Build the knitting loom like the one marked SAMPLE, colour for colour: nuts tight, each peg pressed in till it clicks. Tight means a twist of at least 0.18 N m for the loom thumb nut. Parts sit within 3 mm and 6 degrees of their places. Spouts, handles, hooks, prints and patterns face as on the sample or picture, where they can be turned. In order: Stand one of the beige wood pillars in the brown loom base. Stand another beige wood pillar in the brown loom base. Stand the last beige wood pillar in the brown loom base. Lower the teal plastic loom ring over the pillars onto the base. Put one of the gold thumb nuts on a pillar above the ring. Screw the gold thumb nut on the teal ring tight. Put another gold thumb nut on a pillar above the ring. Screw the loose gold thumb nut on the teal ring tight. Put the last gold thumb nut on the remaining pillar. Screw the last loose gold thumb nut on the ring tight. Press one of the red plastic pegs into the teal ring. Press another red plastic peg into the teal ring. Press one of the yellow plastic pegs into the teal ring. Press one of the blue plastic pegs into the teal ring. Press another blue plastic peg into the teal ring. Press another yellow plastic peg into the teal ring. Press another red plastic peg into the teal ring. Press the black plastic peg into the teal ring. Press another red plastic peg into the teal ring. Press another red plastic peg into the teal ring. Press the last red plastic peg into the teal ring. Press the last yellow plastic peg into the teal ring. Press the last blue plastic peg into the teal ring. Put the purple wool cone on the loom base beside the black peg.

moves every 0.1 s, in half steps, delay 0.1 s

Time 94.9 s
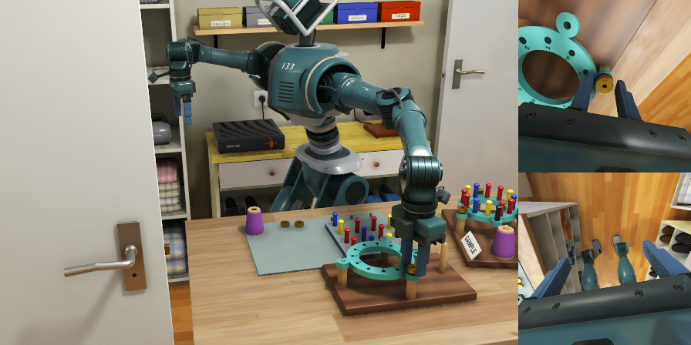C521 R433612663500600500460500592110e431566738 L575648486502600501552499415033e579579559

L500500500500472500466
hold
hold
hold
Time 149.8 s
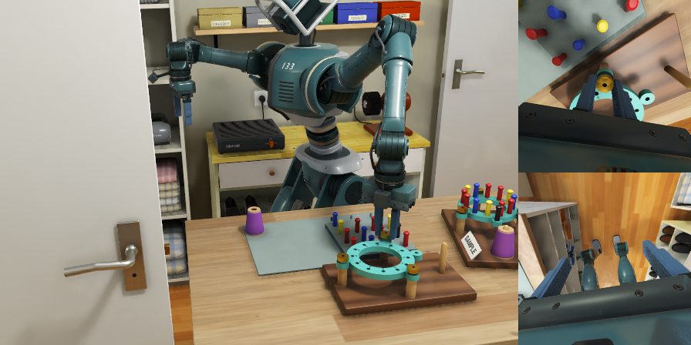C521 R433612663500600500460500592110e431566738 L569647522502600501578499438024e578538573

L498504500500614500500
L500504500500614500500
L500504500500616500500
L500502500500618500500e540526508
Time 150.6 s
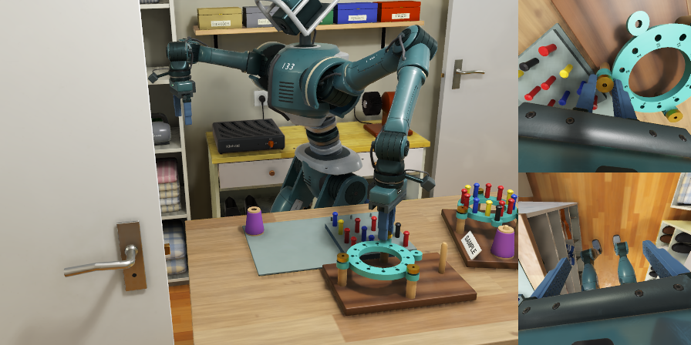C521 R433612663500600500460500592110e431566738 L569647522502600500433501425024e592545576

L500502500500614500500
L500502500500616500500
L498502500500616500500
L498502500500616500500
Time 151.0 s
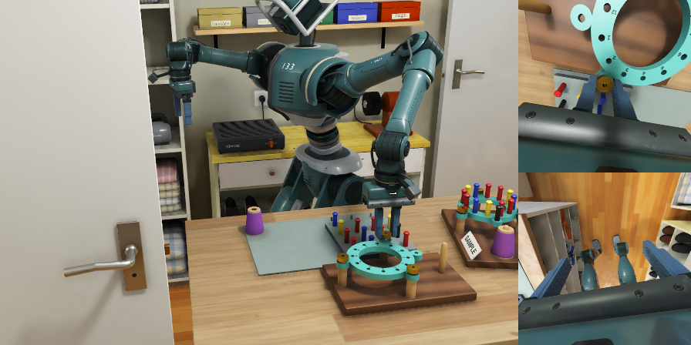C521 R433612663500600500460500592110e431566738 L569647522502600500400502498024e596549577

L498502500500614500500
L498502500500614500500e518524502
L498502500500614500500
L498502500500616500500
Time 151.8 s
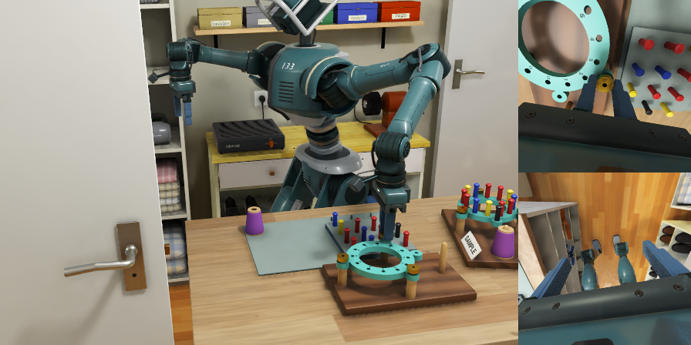C521 R433612663500600500460500592110e431566738 L569647522502600500506500600024e602556579

L498502500500614500500e510518502
L498502500500614500500
L498502500500616500500
L498502500500616500500
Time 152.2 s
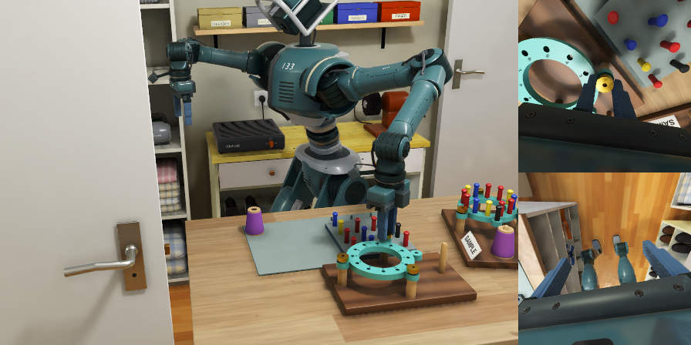C521 R433612663500600500460500592110e431566738 L569647522502600500577498564024e604559579

L498502500500614500500
L498502500500606500500
L498502500500570500500e506514500
hold
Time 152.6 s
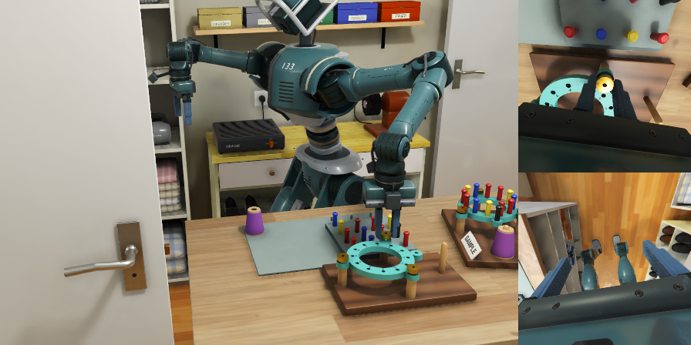C521 R433612663500600500460500592110e431566738 L568647522502600500600498499024e605561579

L498502500500504500500
hold
L500500500
hold
hold
hold
L500500500500500500500
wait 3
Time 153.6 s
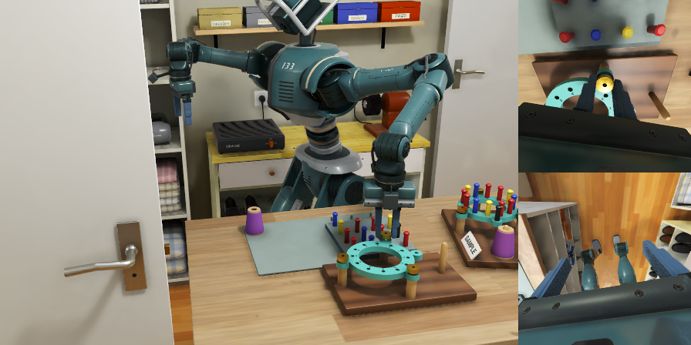C521 R433612663500600500460500592110e431566738 L568647522502600500599498487024e606562580

L500500500500500500510
L500500500500500500508
hold
hold
hold
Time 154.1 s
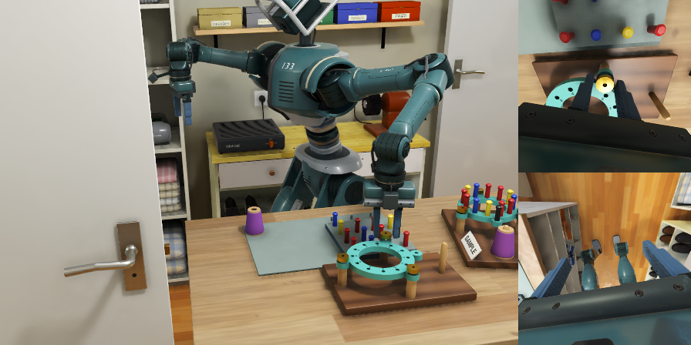C521 R433612663500600500460500592110e431566738 L568647522502600500599498487032e606562580

L500500500500472500500
L500502500500426500500
L498502500500394500500
L498500500500386500500e494490498
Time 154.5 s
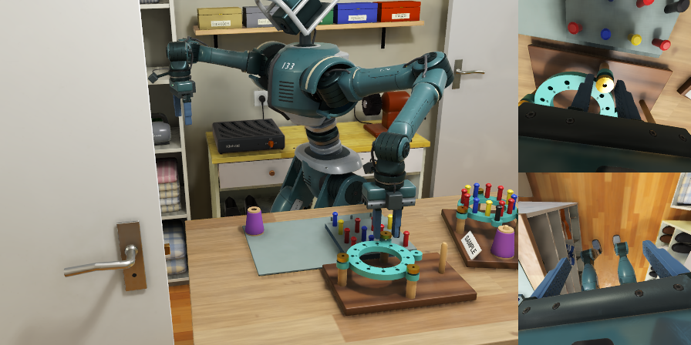C521 R433612663500600500460500592110e431566738 L568647522502600500598498520032e605562579

L500498500500386500500
L500498500500386500500
L500500500500384500500e494490498
L500500500500388500500
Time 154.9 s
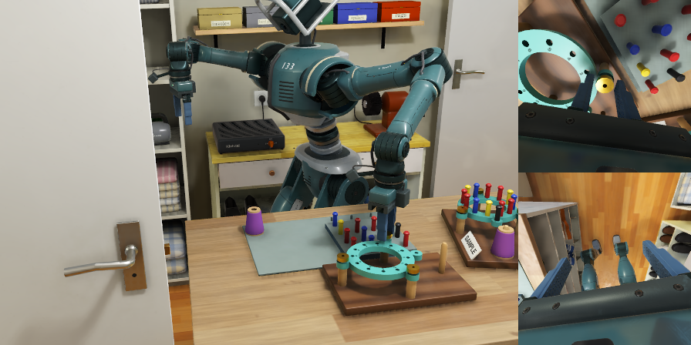C521 R433612663500600500460500592110e431566738 L568647522502600500560498580032e604559579

L500500500500386500500
L500498500500384500500
L500500500498384500500e494488500
L500500500498386500500
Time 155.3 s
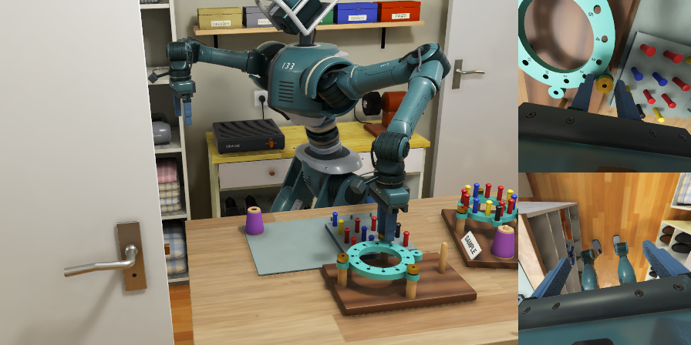C521 R433612663500600500460500592110e431566738 L568647522502600501483500598032e602556578

L500500500500386500500
L500500500500384500500
L500500500500386500500
L500500500500386500500e488484498
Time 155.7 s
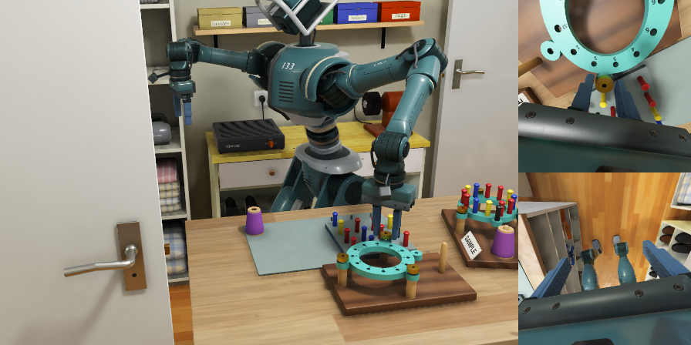C521 R433612663500600500460500592110e431566738 L568647522502600500411502545032e600553578

L500500500500386500500
L500500500500386500500
L500500500500386500500
L500500500500384500500e482482498
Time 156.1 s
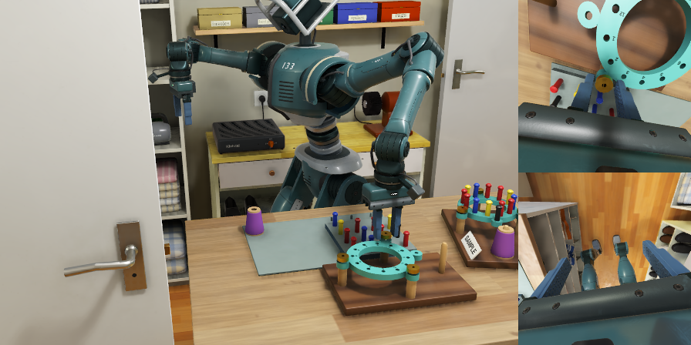C521 R433612663500600500460500592110e431566738 L568647522502600501403502476032e597549577

L500500500500386500500
L500500500500386500500
L500500500500386500500
L500500500500386500500e476482494
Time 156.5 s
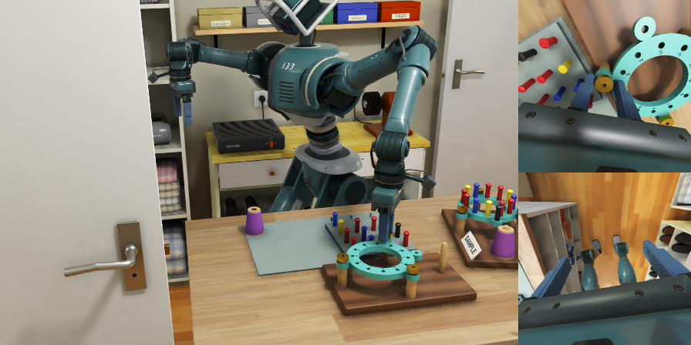C521 R433612663500600500460500592110e431566738 L569647522502600501461501408032e592545576

L500500500500414500500
L500500500500458500467
L500500500500490500500
hold
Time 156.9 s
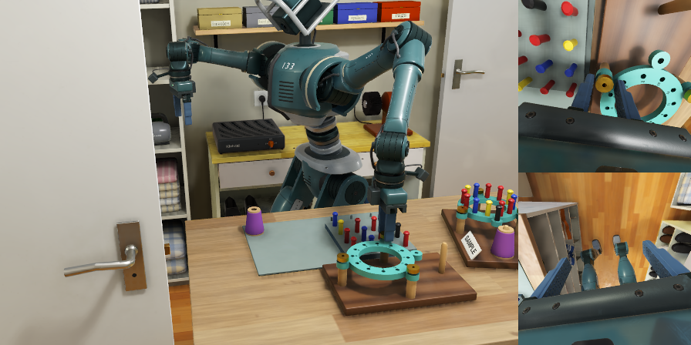C521 R433612663500600500460500592110e431566738 L569647522502600500509500400027e588542575

hold
hold
L500500500500528500500
L500500500500572500500
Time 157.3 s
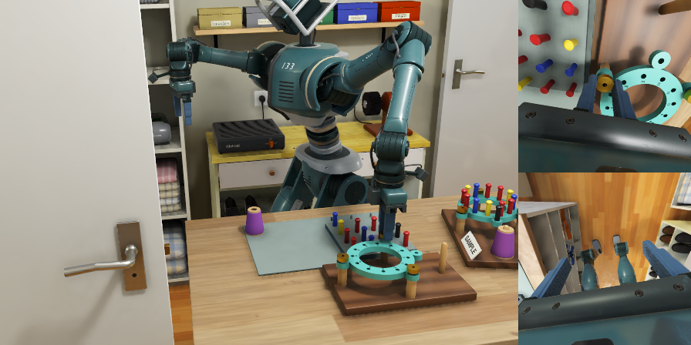C521 R433612663500600500460500592110e431566738 L569647522502600501508500400023e588542575

L500500500500602500500
L500500500500612500500
L500502500500612500500
L500502500500612500500e526524506
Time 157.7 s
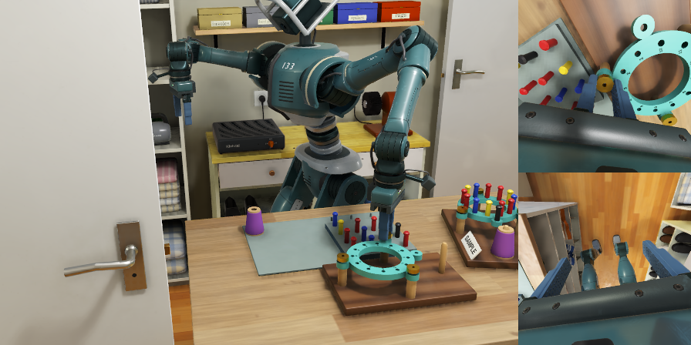C521 R433612663500600500460500592110e431566738 L569647522502600501441502420023e592545576

L500502498500612500500
L500502498500612500500
L500502498500612500500
L498502498500610500500
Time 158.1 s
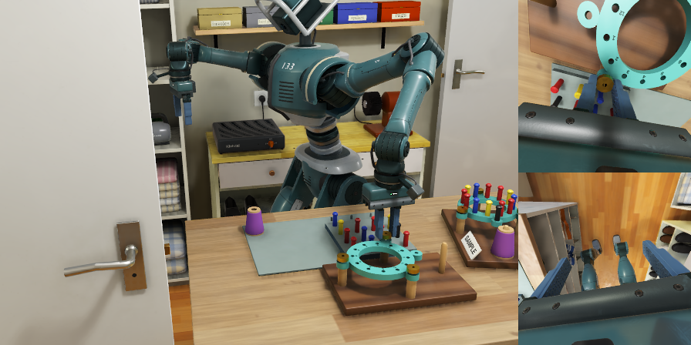C521 R433612663500600500460500592110e431566738 L569647522502600501401502487023e597550577

L498502498500612500500
L498502498500612500500
L498502498500612500500e516520504
L498502498500612500500
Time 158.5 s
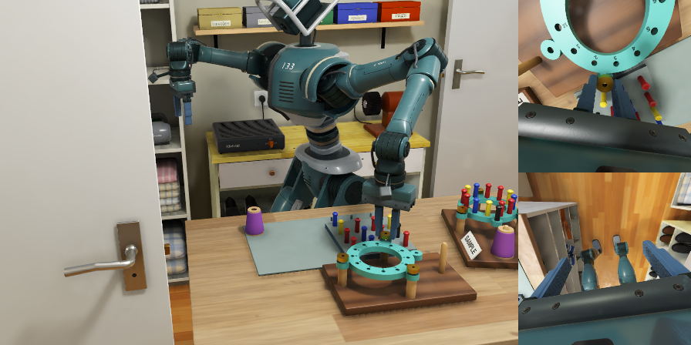C521 R433612663500600500460500592110e431566738 L569647522502600500422501562023e600553578

L498502498500612500500
L498502500500612500500
L496502500500612500500
L496502500500612500500
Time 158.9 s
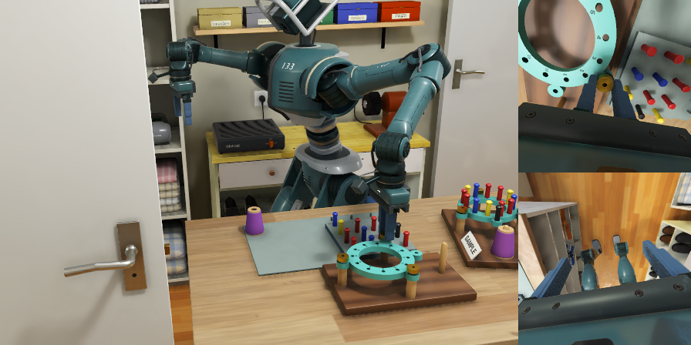C521 R433612663500600500460500592110e431566738 L569647522502600500491500600023e602556578

L496502500500612500500
L496502500500614502500e512518504
L496502500500614502500
L496502500500614500500
